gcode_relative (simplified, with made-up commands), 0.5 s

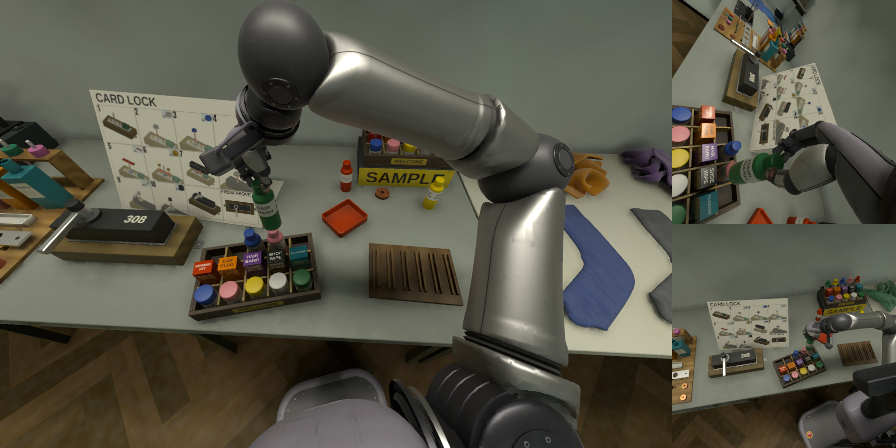R 415 40 255, 0 -1 -100, 82 58 -1, 15, tips 13 25 104, 20 53 105, 5 52 105, -8 36 47. Base. Head -13 52. Camera 124 -18 494, 60 -13 -78, -22 -98 0

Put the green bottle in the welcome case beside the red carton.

G91 G1 X19.8 Y104.3 Z-29.8 A-0.2 B-0.2 C7.9 S0.1
